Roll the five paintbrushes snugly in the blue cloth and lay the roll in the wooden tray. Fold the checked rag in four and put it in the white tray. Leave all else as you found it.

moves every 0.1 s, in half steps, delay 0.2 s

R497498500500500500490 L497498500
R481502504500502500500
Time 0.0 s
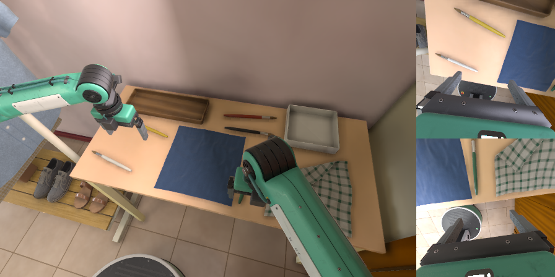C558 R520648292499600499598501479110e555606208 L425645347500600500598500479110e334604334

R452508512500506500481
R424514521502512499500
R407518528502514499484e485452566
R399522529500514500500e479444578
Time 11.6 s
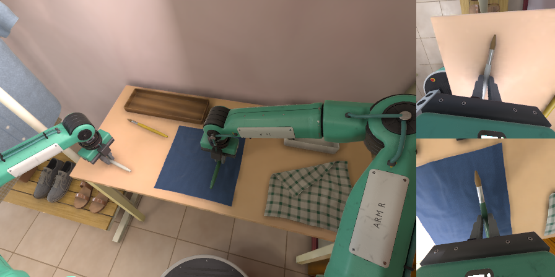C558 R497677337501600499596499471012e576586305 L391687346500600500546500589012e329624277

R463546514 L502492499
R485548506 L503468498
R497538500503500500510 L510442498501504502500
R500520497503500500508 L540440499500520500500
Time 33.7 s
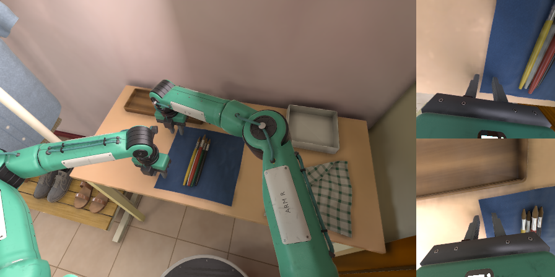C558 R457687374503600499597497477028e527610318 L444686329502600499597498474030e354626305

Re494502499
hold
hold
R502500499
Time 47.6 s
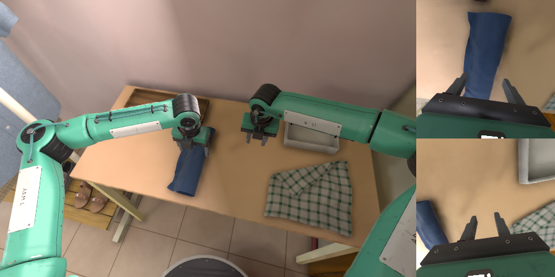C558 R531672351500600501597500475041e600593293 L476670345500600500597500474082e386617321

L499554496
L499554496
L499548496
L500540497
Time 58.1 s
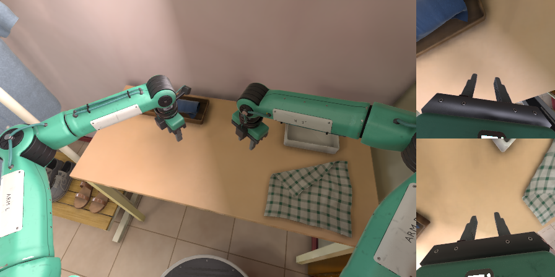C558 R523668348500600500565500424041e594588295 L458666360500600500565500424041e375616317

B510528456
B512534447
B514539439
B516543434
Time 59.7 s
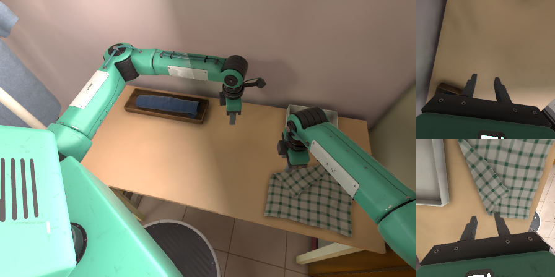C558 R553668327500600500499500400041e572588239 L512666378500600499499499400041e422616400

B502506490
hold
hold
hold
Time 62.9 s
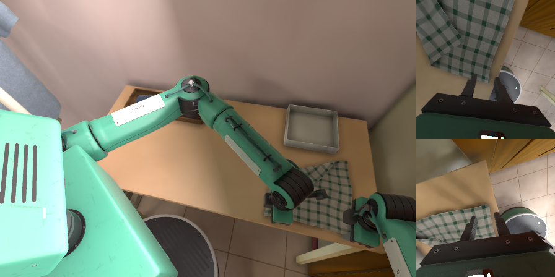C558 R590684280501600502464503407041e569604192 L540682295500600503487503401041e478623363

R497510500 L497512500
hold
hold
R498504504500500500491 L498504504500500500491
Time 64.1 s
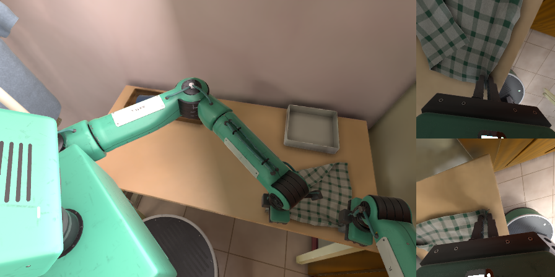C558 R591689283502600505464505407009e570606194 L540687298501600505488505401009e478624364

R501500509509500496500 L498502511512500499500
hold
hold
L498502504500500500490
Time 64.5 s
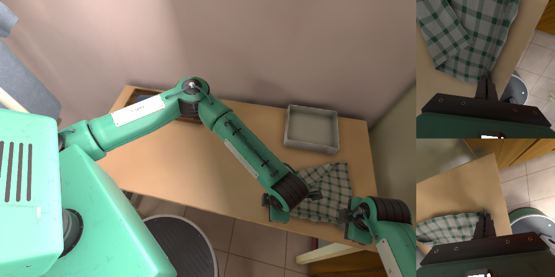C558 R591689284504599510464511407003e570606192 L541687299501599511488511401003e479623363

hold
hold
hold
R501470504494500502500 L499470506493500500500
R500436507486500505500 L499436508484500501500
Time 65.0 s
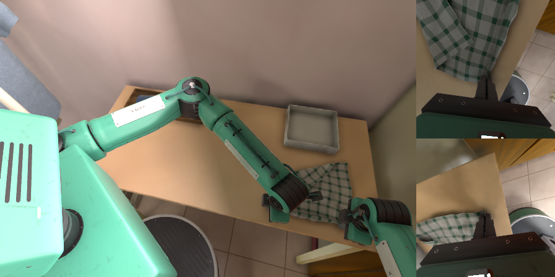C558 R591689284504599511464511408003e570606192 L541687299501599511488512401003e479623363

R493408515485500506500e501458533 L490412514484500501500
R485398518488500504500e498454533 L484402519487500502500
R480398524e496458529 L482402523
R479400529e495460528 L479404527
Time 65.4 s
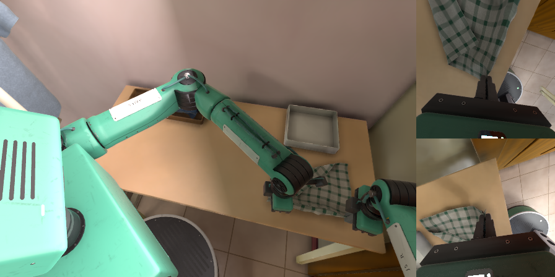C558 R591675287500600502464502407003e570601197 L540673302501600502488502401003e476619367

R477404530498498501500e496462532 L477404530501498502500
R475406534e494462533 L475406534
R471406539e493460539 L471408539
R469408543e491458543 L471410542
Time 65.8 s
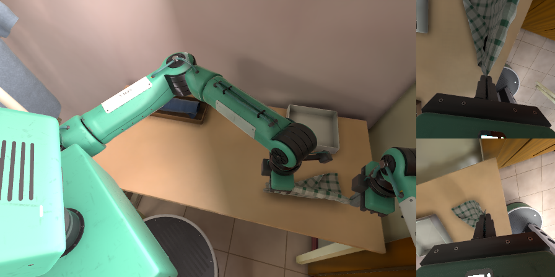C558 R587653293500600500464500407003e569592202 L536652308500600500488500401003e471609373

R467410547 L469412546500498500500e464448525
R465416551500498500500 L467418550e454430525
R462424558 L462424558e449438528
R460438565 L459436563e441450534
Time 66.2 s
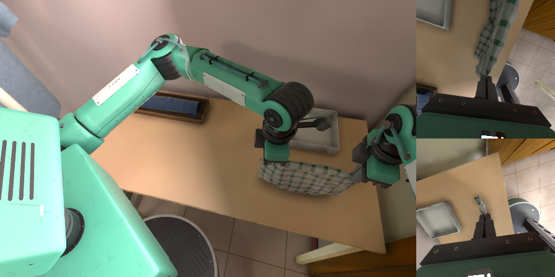C558 R581634303500600500465500406003e567583210 L530633317500600500489500401003e464598378

R457458574500498500500 L457458571500498500500e436460537
R456478577 L457478574e437482542
R457494579502498499500 L456492577500498500500e442504546
R458502576 L455502575e442514546
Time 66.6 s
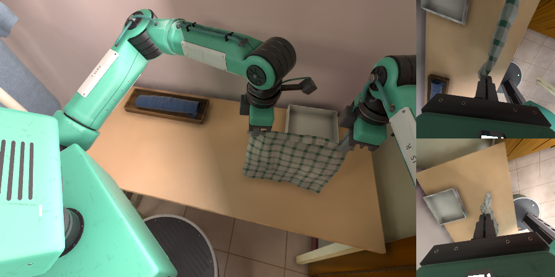C558 R572622318500600500466499406003e564575224 L521621332500600500490500401003e450586386

R454508574500498500500 L454510571500498500500
R455516565 L456518560
R464530522 L465532520
R476546476 L476546473
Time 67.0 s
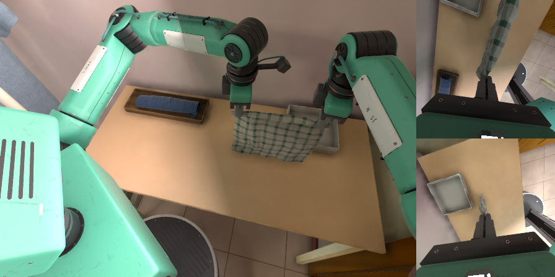C558 R563623335500600499467499406003e560573240 L511622348501600500491500400003e436588396

R485554447 L484550445
R489554442 L486552441
R485556440e518518449 L485558440498498501500e523518494
R483562434e517518444 L481562435e528518491
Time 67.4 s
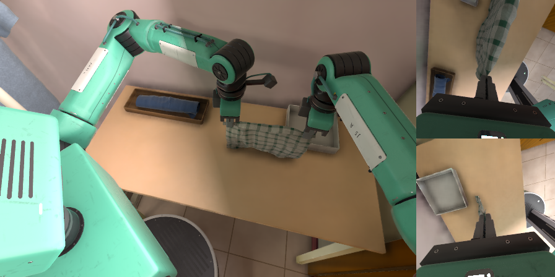C558 R558634330500600500467500406003e562576239 L506632343501600501491501400003e434592399

R482564429e518524441 L478564430e534522489
R481566428e517528444 L479564427e537526486
R481566428e514530444 L480564429e541526481
R481564428e512532443 L480564429e545542481
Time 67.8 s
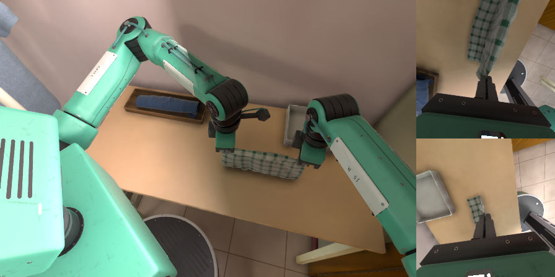C558 R555648316500600500467500405003e566580226 L503647328500600500492500400003e440596397

R481564428e510532444 L479564427e550548477
R481564428 L477564428
R482554439 L479552439
R487540453 L485538454
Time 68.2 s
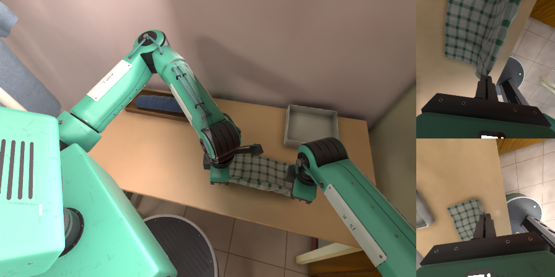C558 R551663300500600500467500405003e569586212 L499661312500600500492500400003e450604392

R493520476 L491520477
hold
L497498502
L497498502
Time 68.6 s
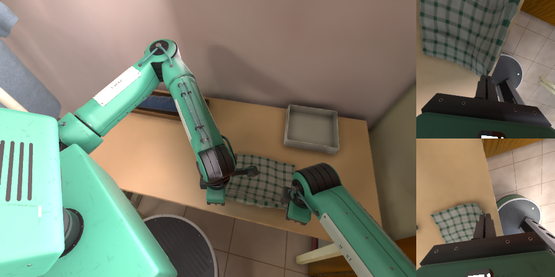C558 R548670291500600500467500406003e569592204 L497669304500600500492500400003e457608387

hold
R503494515 L501494516
R509488540 L507490541
R513488564 L513490564
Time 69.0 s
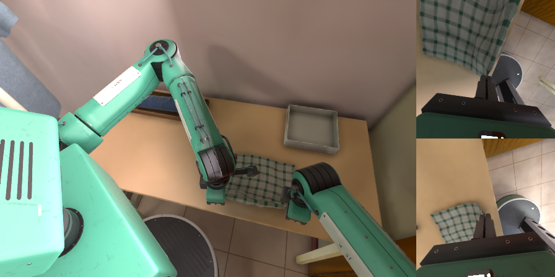C558 R549670291499600500467500406003e569592204 L497669304500600500492500400003e457608388

R514494573e501488572 L515494575
R517502576e500494578 L516500579
R518508575e501502575 L517508576
R517516573 L518518575
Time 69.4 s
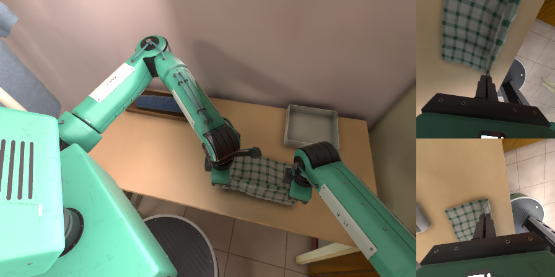C558 R552669305500600499467499406003e570590216 L501667318500600500492500400003e449609394

R516524572 L517526573
R514536566 L514536569
R512546560 L513546561e474522516
R510548546 L512548548
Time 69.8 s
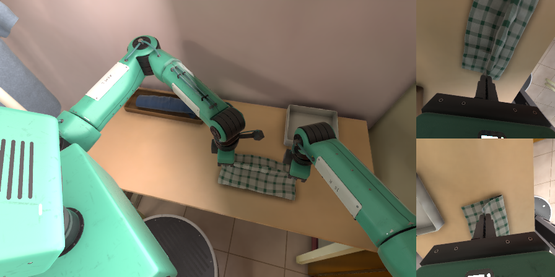C558 R556674322499600499467499406003e570591232 L505672335500600500492500400003e440612400

R508546536 L508546536
R505530521 L503532522
R500512507 L501512509
hold
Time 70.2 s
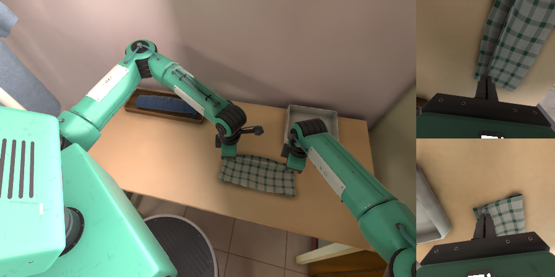C558 R558684331500600499467499406003e570598244 L507683345500600500492500400003e436618403

hold
hold
R500498500
R498498501500500500508 L498498501500500500510
R500496507 L500498507500500500509
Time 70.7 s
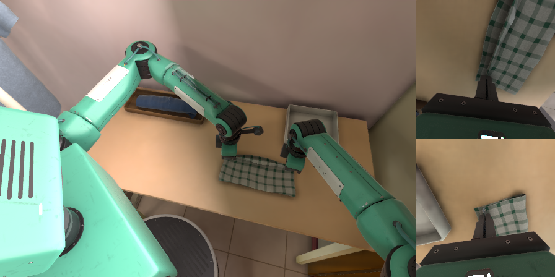C558 R558685332500600500467500406003e570599245 L507684346500600500492500400003e435619403

R502496513500500500512 L502496513500500500509
R503496518 L503496518
R503488515502500499503 L505490514500500500510
R509464503502506499500e496482501 L509468503500494500500
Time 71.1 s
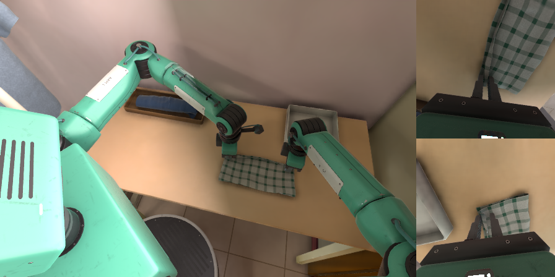C558 R559685333500600500467500406022e569599246 L508683347500600500492500400015e434619404

R521444488500516500505e495468486 L519448489500486500504
R536446475500534500500e501476473 L539448475502468499500
R552464466500552500505e505488465 L558466464500452500503
R565482460500564500500e506494464 L574482456500440500500
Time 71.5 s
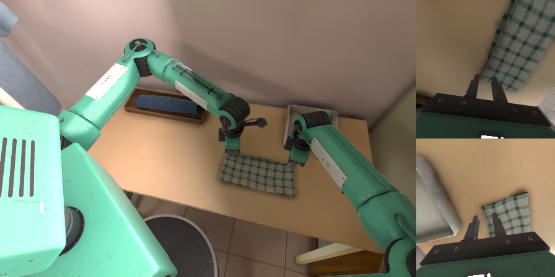C558 R562678334500600500462500408030e568595246 L510677348500600500497500400029e436615403

R570492456500572500505e506498464 L583494452500432500504
R571492455500574500500e505498465 L585500451502430499500
R571492455500572500506e504500468 L582500450502432499503
R570492456500572500500e505502472 L582498450500430497500
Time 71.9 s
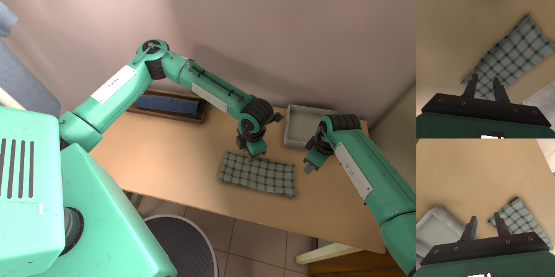C558 R575673326500600500424500435040e570593237 L526672340499600500540500408036e451613394

R570494456500572500505e503502476 L582498450499430498504
R569492459502570499500 L582500453499434498500
R563494461499564498500 L575500457502438499500
R545494471499548498500 L555498467502452499500
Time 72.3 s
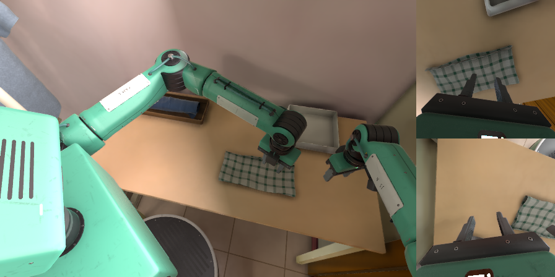C558 R591672317499600500401499484051e571592229 L545672329499600500581500441043e467612379

R528496481500532500500 L534498479500470497500e529498458
R511496492500516500500 L514498492500486497500
R502496499499504498503
L498498501
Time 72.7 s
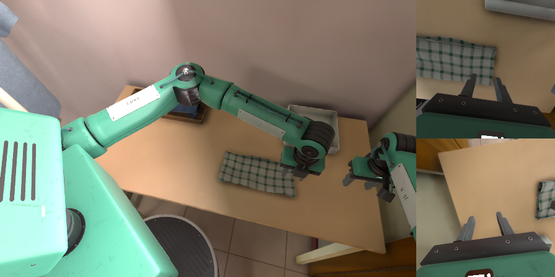C558 R603672310499600500403499523051e571593225 L558673321499600500597501474043e476613366

hold
hold
hold
hold
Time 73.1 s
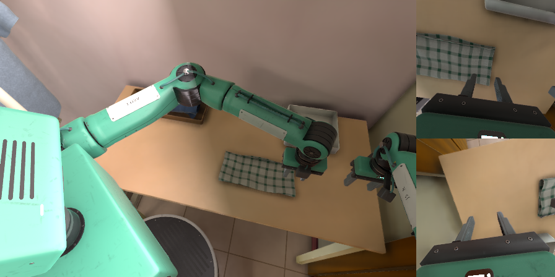C558 R603672310500600499403500525054e571592226 L559672321500600500597500476043e477612365

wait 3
L497498502
L495498503
hold
hold
L497504500
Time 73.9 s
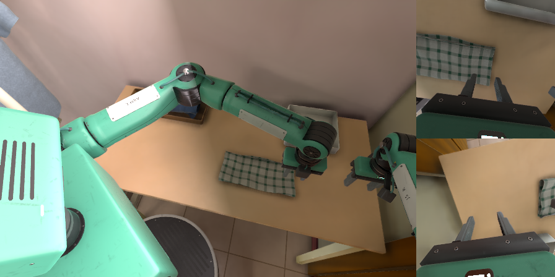C558 R603672310500600500403500524054e571592226 L558672321500600501597500475043e476612366

L501526504501500504500
L503550508500500507500
L503558508501500504500
L499552506
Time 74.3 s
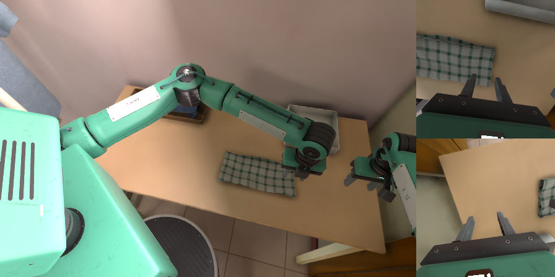C558 R603671310500600500403500524054e571592226 L558675322499600501597501475043e477614365

L496536501
L497522500
L497510500
hold
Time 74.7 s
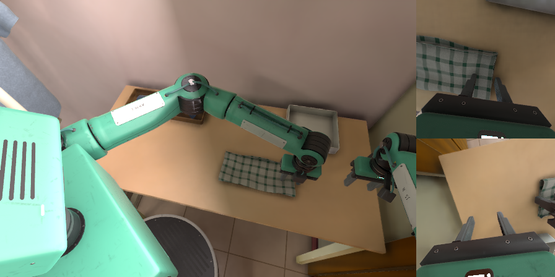C558 R603672310500600500403500524054e571592226 L559687323496600501597504475043e478621364

hold
L494504502501500502493
L490504502500500503484
L487504502500500503500
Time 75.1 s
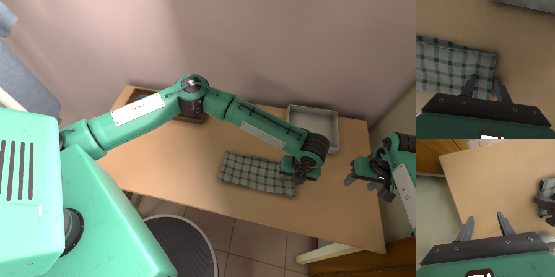C558 R603672310500600500403500524054e571592226 L559687323497600501597503476043e478621364

L487504502501500502490
L485504503502500503500
L485504503501500504493
R497498500 L485504503500500507500e504500495
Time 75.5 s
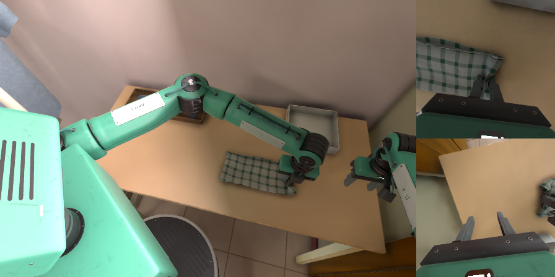C558 R603672310500600500403500524054e571592226 L557687323495600502597505476017e478621365

L488504504501500509495
L488502504502500506495
L485502503501500504500
hold
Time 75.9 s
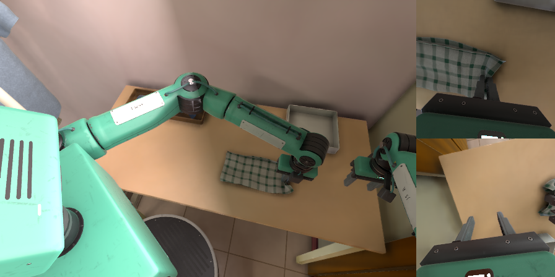C558 R603671310500600500403500524054e571592226 L555687324490600502596510476006e478620364

L492502503501500502500
L494502502501500502490
hold
hold
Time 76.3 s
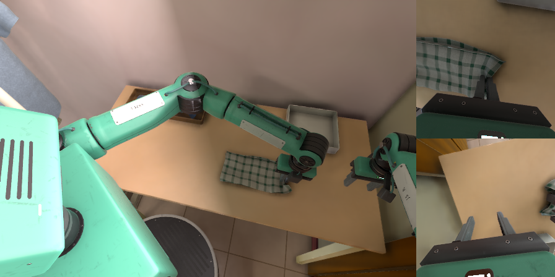C558 R603672310500600500403500524054e571592226 L554687324489599503596512476006e478620364

L493484500498500494500
L490456502497500485500
L482432505495500479500
L470424506493500480500e457458554
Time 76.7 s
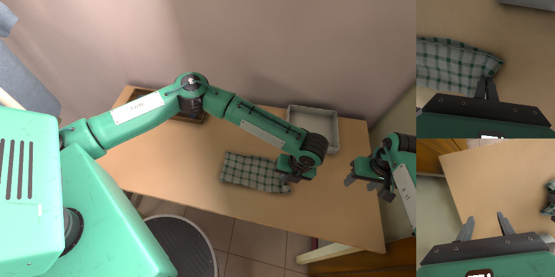C558 R603672310500600500403500524054e571592226 L554686324490599503596510475005e477620366

L458426510495500482500
L450432513495500482500
L441442514493500480500
L434452517493500476500
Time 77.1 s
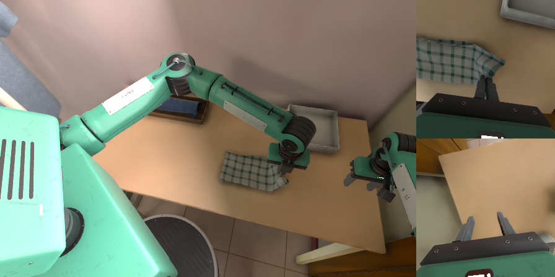C558 R603672310500600500403500524054e571592226 L548671326505600499597495475005e468611378

L429464518492500471500
L426480520490500468500e402508573
L428498519489500466500e397522569
L428516519490500465500e397534559
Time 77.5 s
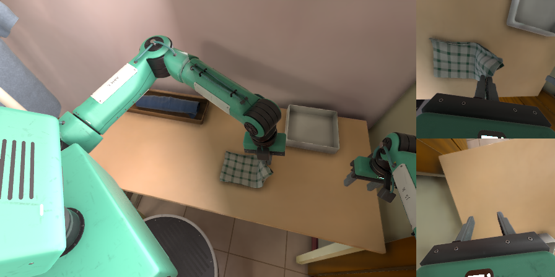C558 R603672310500600500403500524054e571592226 L534660329524597495594475476005e451607393

L433532515491500470500
L436542513492500474500
L443552513494500477500
L449560511495500482500
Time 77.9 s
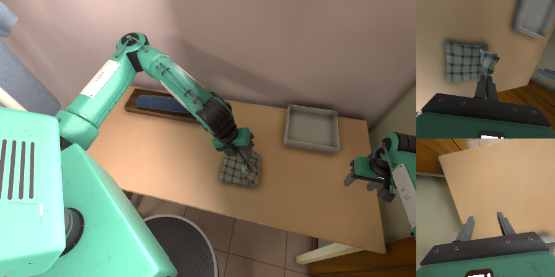C558 R603672310500600499403500524054e571593225 L519664333548587488584451479004e428613406

L460560509496500488500
L470558506498500494512
L481538504e478522503
L487512502500500500511
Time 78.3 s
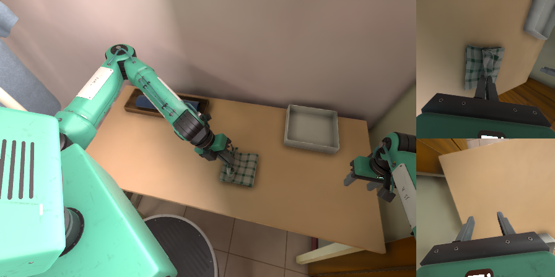C558 R603671310500600500403500524054e571593225 L508676336559579485577439481004e412627411

L487488502
L481474504
L482476505
L491488501
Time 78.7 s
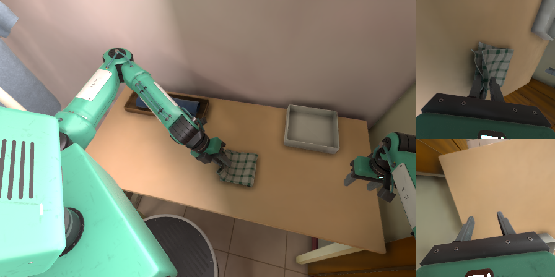C558 R603672310500600500403500524054e571593226 L505680337560579485576438481020e408629412

L497496500
hold
hold
hold
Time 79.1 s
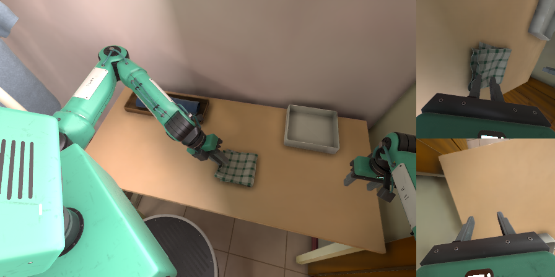C558 R603671310500600499403500524054e571593226 L503677337560579485576438481020e406627412

hold
L499500498
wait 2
R494498502 L497496500502500503508
R471498508 L491480504508500521500
R444500514 L477462509511500541512
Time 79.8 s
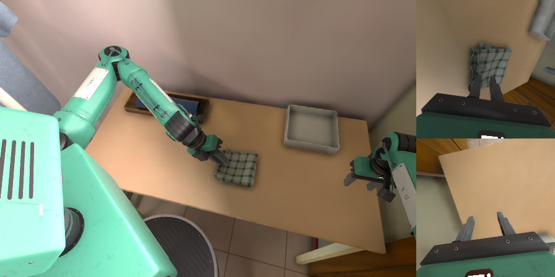C558 R603672310500600499403500524054e571593226 L503678337559579485577439481022e406627412

R422500520 L444460522513502550500
R405500527e492480520 L413468539514502551513e486432498
R397500530e491478526 L395478552513500547500e462450502
R395500532e492482530 L393484553511500544507e452468504
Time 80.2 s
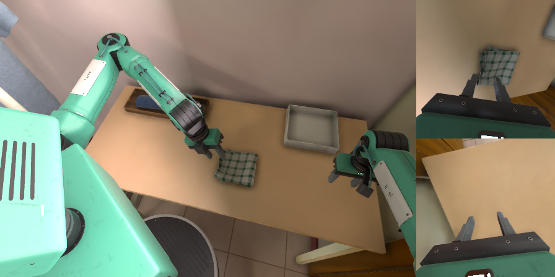C558 R590672314500600500403500524054e570591226 L494671341533594492591466477050e411615411

R397502530e491486536 L409490544508500536500e456480504
R397502530e488486542 L431492534507500527500
R399502529e488486545 L462496519506500515500
R397502530e485486549
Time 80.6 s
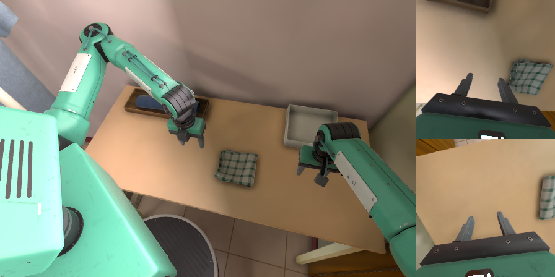C558 R567673321500600499403501524054e568586232 L474668351505600498597495475060e402607412

R397504530e482486554 L497498500
R396504529e480488558
R396500529e478488559
R406500526e477490558 L499500498
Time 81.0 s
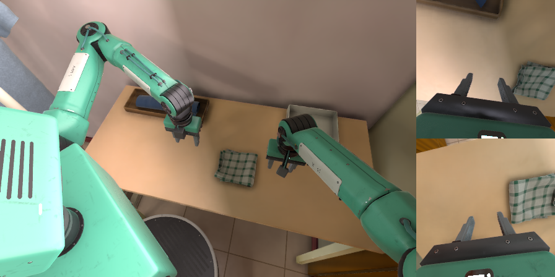C558 R545674327500600499403500525054e564582243 L471667353500600500597500475060e400606412

R426502520e479494546
R449500514e486498532
R475498506e494500516
hold
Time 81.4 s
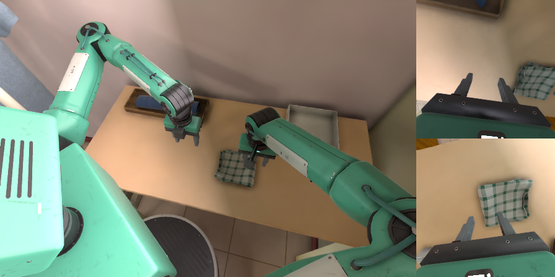C558 R526674333500600499403501524054e559579255 L471667353500600500597500475060e400606412

hold
hold
hold
hold
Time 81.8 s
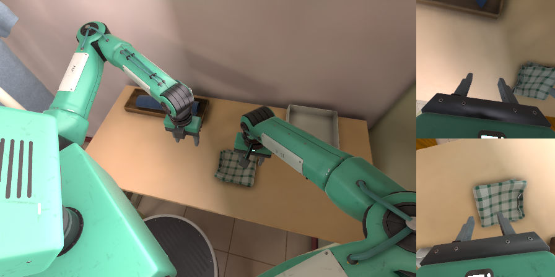C558 R524674333500600499403500524054e558579257 L471667353500600500597500475060e400606412

R500500497
R502500496
hold
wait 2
R501524487503502508500
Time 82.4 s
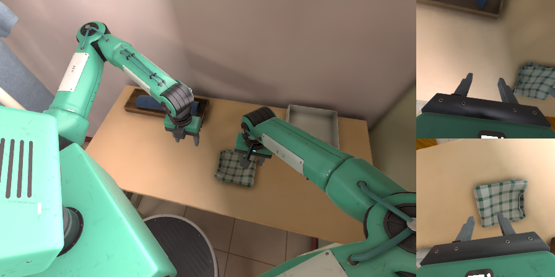C558 R525674333500600499403500524054e558579257 L471667353500600500597500475060e400606412

R501550477505504514500
R503558481
R501552492
R498538497
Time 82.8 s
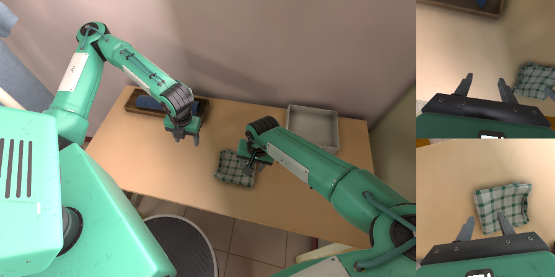C558 R525681331494600501404494526054e561583254 L471667353500600500597500475060e400606412

R498524497
R499510498
hold
hold
